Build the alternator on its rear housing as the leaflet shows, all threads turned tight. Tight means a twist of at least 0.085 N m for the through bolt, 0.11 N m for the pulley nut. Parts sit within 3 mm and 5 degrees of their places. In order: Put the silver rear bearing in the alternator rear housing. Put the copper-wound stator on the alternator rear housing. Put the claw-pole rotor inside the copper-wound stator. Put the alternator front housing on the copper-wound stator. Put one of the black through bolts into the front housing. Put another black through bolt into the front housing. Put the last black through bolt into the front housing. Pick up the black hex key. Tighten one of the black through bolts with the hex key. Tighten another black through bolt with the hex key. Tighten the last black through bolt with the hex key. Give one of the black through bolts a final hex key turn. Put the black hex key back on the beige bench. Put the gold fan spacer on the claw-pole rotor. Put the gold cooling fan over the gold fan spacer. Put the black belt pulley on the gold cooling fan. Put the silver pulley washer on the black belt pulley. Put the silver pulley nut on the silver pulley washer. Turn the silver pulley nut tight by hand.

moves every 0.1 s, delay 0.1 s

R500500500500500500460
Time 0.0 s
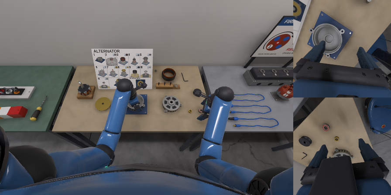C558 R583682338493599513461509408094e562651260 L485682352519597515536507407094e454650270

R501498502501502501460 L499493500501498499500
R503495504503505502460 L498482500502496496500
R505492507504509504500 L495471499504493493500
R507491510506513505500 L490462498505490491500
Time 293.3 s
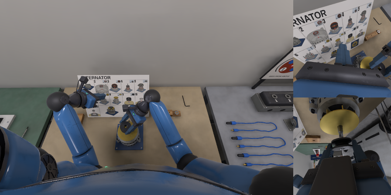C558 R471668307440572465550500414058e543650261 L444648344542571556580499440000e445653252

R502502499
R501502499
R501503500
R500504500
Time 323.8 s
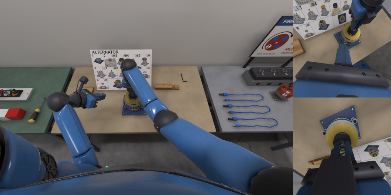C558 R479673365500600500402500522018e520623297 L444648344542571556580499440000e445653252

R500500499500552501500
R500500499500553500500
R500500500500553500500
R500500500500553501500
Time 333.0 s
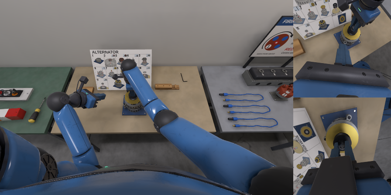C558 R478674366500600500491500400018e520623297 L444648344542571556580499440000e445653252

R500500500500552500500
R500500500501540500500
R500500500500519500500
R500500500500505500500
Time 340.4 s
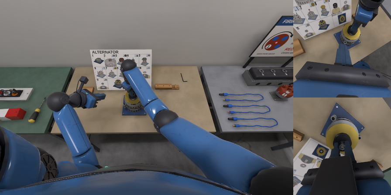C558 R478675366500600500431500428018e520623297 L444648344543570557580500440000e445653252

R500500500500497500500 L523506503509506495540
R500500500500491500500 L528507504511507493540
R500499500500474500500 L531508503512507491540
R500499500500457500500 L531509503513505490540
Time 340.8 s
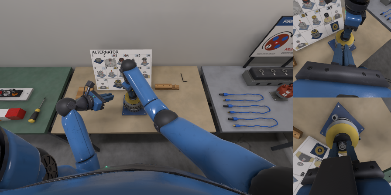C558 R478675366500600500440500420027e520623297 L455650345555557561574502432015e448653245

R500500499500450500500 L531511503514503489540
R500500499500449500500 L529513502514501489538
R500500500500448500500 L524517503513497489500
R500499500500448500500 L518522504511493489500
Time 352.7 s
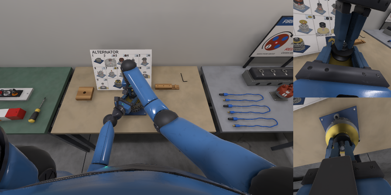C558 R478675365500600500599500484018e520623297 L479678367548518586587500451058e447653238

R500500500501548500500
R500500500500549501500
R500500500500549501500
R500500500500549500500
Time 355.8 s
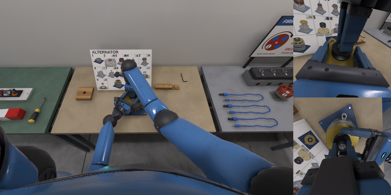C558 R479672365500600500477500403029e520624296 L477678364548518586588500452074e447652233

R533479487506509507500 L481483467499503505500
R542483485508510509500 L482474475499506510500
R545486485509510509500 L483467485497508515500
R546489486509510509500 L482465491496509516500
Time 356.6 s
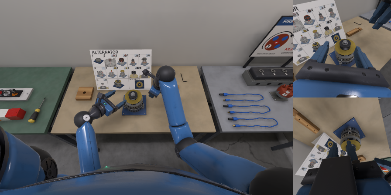C558 R511659354480595524451512414029e543645275 L462655349552541575574523436074e452652230

R547491483505510508500 L477466493496509516500
R547492484506510508500 L475470494497509516500
R546492485506510508500 L473478494497509516500
R546492485506511508500 L478500495497508514500
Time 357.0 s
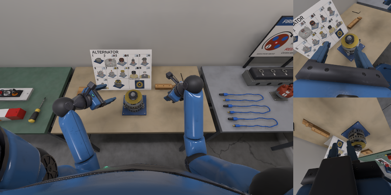C558 R534654346471588538435511425029e555651259 L449639345549559564555537425074e445653251

R546492485506511508500 L485520497497507513500
R546491484507510508500 L491523498498506511500
R547491484507510508500 L496517498499504507500
R545492485507510507500 L499509499499502503500
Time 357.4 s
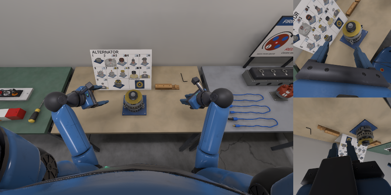C558 R555650339468579552422509438029e558653247 L444646344543569557540542419074e445653252

R541493487506509507500
R531495491504506505500
R520497494503504503500
R509499497
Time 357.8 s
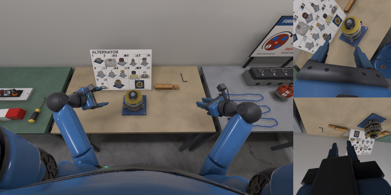C558 R570647335467572561415506447029e557653244 L443648344543570557538543418074e445653252

R502500500500501500500
hold
R500500500
hold
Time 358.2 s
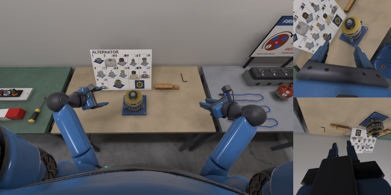C558 R573647334467571563414506449029e557653243 L443648344543571557538542418074e445653252

hold
hold
hold
hold
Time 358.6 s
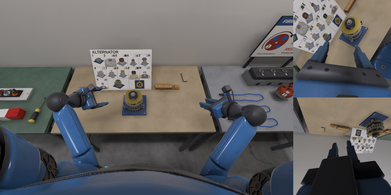C558 R573647334467571563414506449029e557653243 L443648344543570557538542418074e445653252

hold
hold
hold
hold
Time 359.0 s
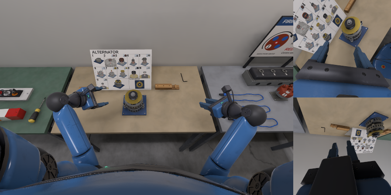C558 R573647334467571563414506449029e557653243 L443648344543570557538542418074e445653252

done
